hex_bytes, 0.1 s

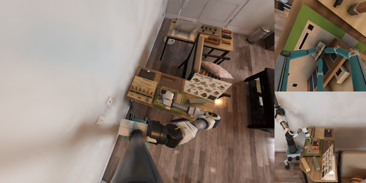R 332 1156 344, 7 98 19, 33 -20 92, 28, tips 0 -20 200, 18 10 199, -18 10 199. Base. Camera 1212, 0 93 36, 100 1 0

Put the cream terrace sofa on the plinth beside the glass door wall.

8077D97F278A7FE7FCE7F8007E480081D8178017E3818801800800800
